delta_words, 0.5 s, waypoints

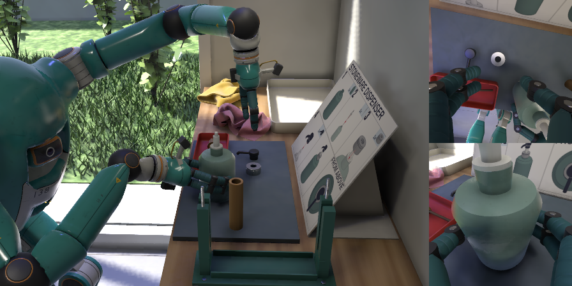R -9 583 984, 81 38 45, 49 0 -87, 78, tips 0 -50 145, 12 45 146, -12 46 147. L 84 482 1081, 10 99 0, 7 -1 -100, 52, tips 0 35 146, 12 -34 147, -12 -34 147. Base. Camera 651, -1 45 89, 100 2 0

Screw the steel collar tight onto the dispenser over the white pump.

R down 3 near 1 tipaway 0 close 15t500531496i500476497m500476497 L right 6 down 67 away 7 tipnear 1 ccw 14 tipleft 5 open 1t500500500i500500500m500500500 B500500500
